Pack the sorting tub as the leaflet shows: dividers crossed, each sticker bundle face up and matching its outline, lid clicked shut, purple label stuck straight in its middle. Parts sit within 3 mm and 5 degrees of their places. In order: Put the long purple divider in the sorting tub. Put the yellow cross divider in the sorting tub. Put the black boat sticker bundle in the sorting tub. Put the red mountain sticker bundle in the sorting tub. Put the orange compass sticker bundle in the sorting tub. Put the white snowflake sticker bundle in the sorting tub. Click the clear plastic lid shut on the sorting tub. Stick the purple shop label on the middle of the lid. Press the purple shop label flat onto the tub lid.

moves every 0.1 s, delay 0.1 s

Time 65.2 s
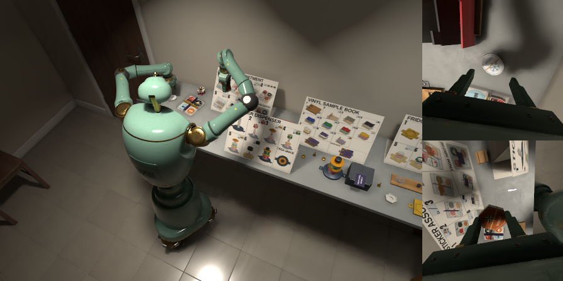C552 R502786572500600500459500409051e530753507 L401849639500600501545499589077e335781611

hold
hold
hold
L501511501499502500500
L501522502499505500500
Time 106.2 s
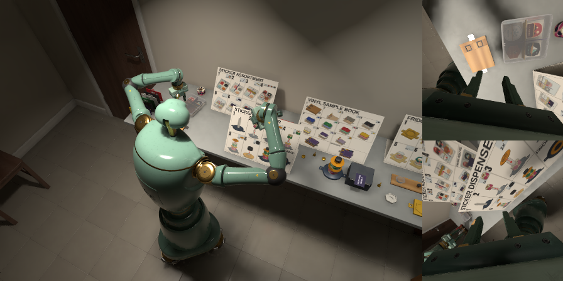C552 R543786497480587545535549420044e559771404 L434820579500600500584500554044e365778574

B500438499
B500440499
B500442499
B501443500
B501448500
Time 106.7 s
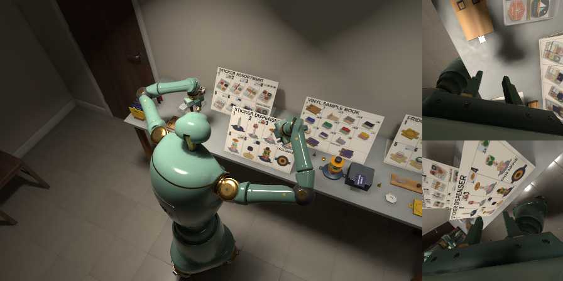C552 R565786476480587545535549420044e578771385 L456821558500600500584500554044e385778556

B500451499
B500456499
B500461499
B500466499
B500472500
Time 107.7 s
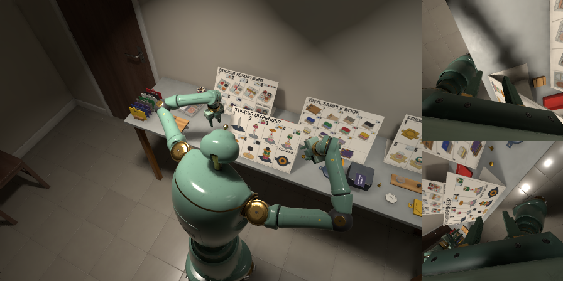C552 R593787450480587545535549420044e605771359 L484820532500600500584500554044e412778531

hold
hold
R513503496502504500500
R528507492505508501500
R541513488507511501500
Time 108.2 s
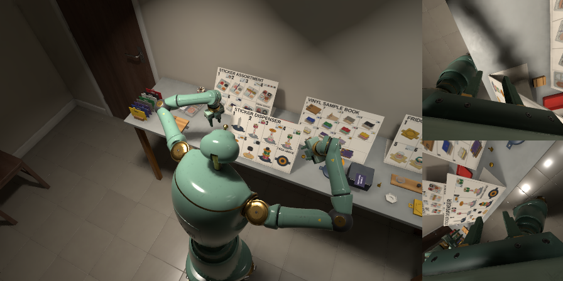C552 R596788449482586548531551420044e605774356 L483821533500600500584500554044e412778531

R549518486508514501500
R553523485509515501500
R553526485510516500500
R553530485510517500500
R552533486510517500500
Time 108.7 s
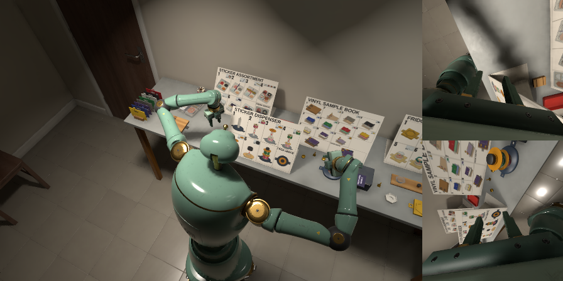C552 R621798443494578563511563423044e602783344 L483821533500600500584500554044e412778531

R551535486510517499500
R549537486510517499500
R548539486510517499500
R546540487510517498500
R541538488509515498500
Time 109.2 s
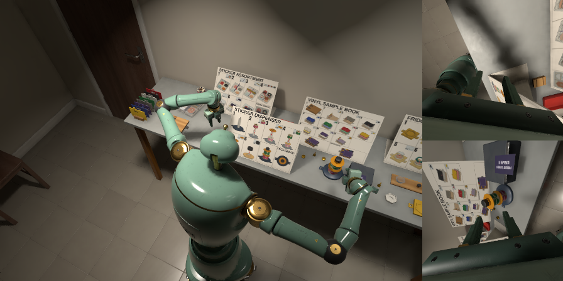C552 R649819435515565575489576436044e598790335 L483820533500600500584500554044e412778531

R535534489508514499500
R529530491507512499500
R523524493505509498500
R514514496503505499500
hold
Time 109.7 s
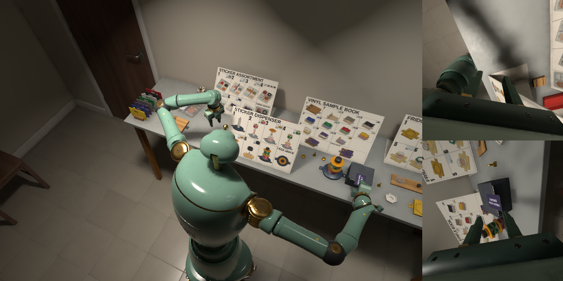C552 R667837430535554577478584451044e598794336 L483820533500600500584500554044e412778531

hold
hold
R502506506
R505512512500500499500
R506513514
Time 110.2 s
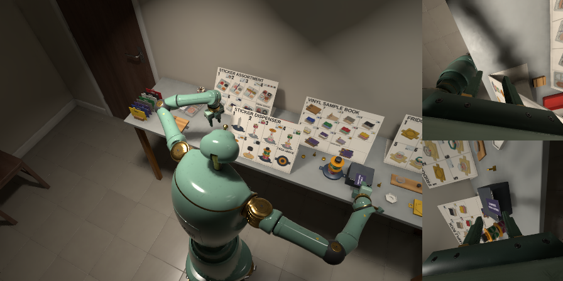C552 R669839431536553577477585452044e599795337 L483820533500600500584500554044e412778531

R505511512
R504509511e507501513
R505507510
R505505509
R504506508
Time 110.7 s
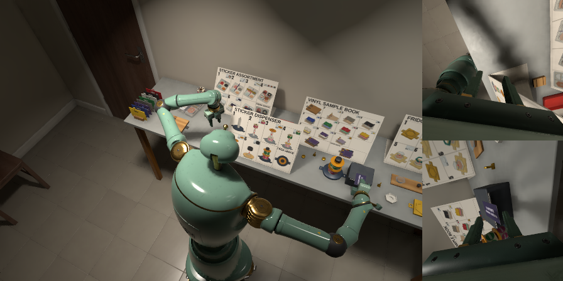C552 R672845438536553577478585452044e603797344 L483820533500600500584500554044e412778531

R502503505
hold
hold
hold
R500500500500500500460
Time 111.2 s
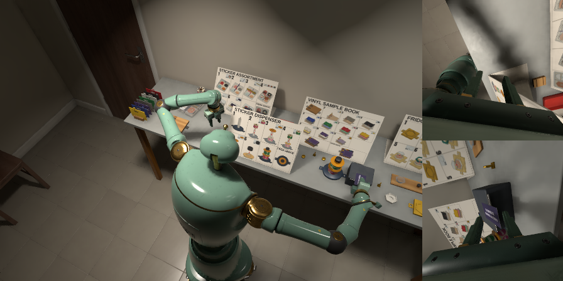C552 R673847440536553577478585452044e604798347 L483820533500600500584500554044e412778531

R500500500500500500460
R499499500500500500477
R499499499
hold
hold
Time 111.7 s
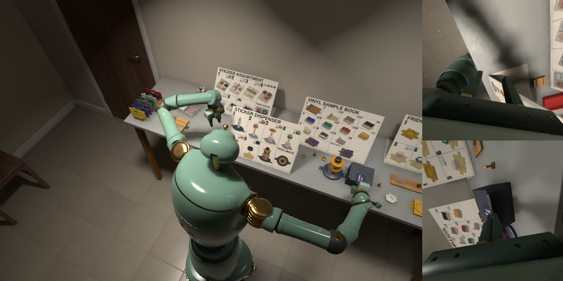C552 R673847440536553577478585452000e604798347 L484821533500600500584500554044e412778531

R500495500
R500491501
R500488501
R500487501
R500481502
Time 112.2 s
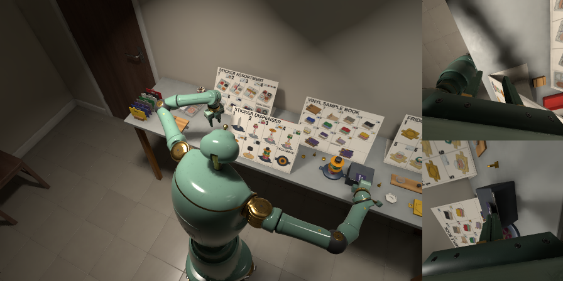C552 R673843441536553577478585452000e604797347 L483821533500600500584500554044e412778531

R500474502500499500500
R498466500
R495458499500498500500
R489452508499495501500
R482449518497491501500
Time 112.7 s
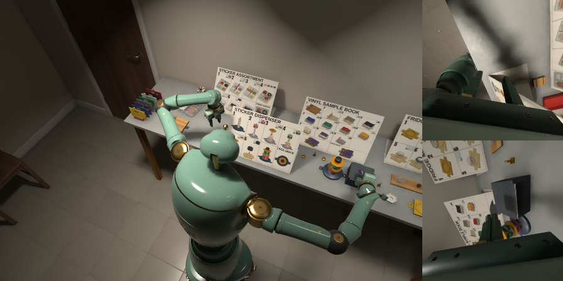C552 R672825441534553578479585451000e603792345 L483820533500600500584500554044e412778531

R479448524496489501500
R478448526497489501500e507479520
R475451529497489501500
R473454532496488501500
R472461534496489501500
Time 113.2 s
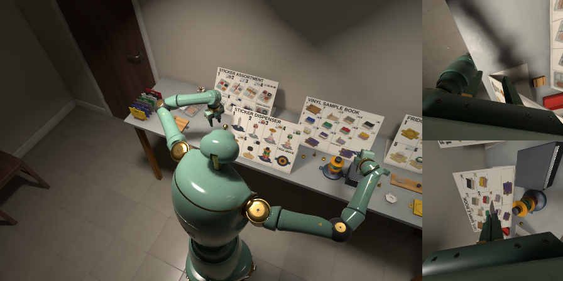C552 R660797456517559579488581443000e606783354 L483820533500600500584500554044e412778531

R473466534497490501500
R478475527498492500500
R485484517499495500500
R493493508
R498497502500499500500
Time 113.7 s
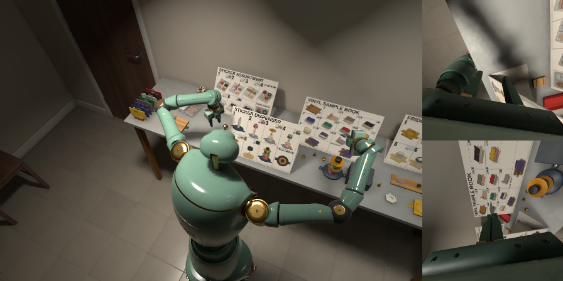C552 R648783470505563578496578438000e607774368 L483821533500600500584500554044e412778531

hold
hold
hold
B500503503
B500510509
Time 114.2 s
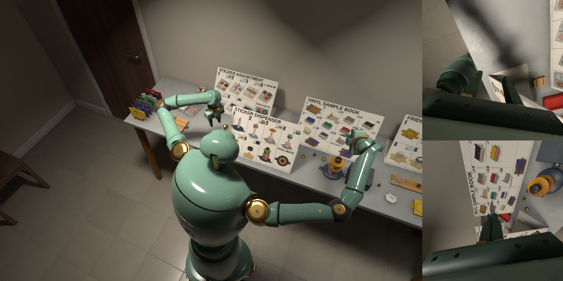C552 R648783470505563578496578438000e607773369 L483820533500600500584500554044e412778531

B500518514
B499525520
B499531526
B499537531
B498543535
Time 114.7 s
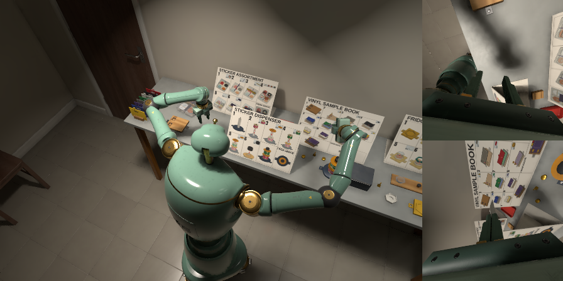C552 R633783491499562578501578438000e601773385 L464820542500600500580500560044e396778534

B498548539
B498553544
B498556546
B497560549
B497561550
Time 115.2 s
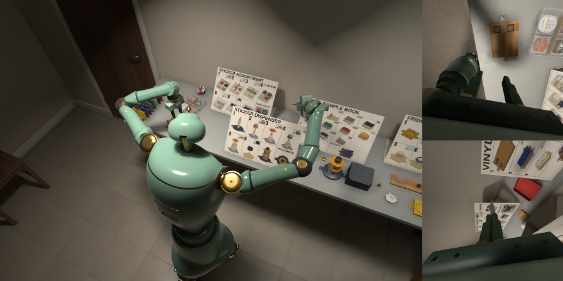C552 R594783534486563577511578438000e581773422 L419821556500600500569500572044e355778538

R498499499 B497562551
B497562551
B497562551
B497560549
B497557546
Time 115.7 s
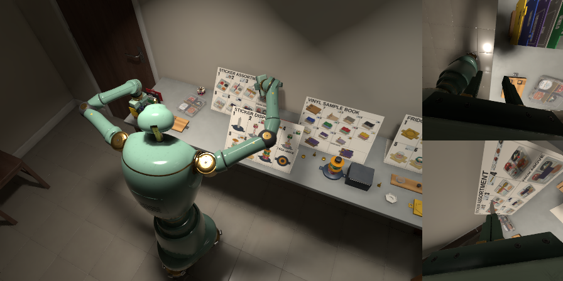C552 R539784576471563572523578442000e548773464 L363821564500600500554500584044e304778533

B497554544
B498549541
B498544537
B499539532
B499533527
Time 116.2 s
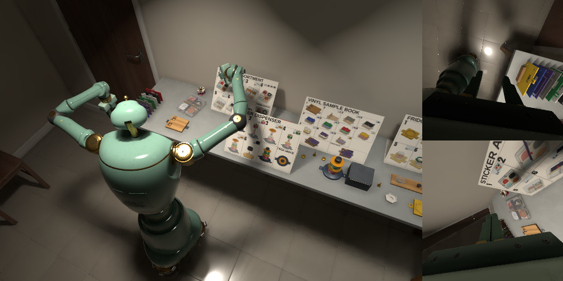C552 R486783603460563567532578446000e510773497 L315821561500600500539500592044e258778519

B499526521
B500519516
B500512510
hold
hold
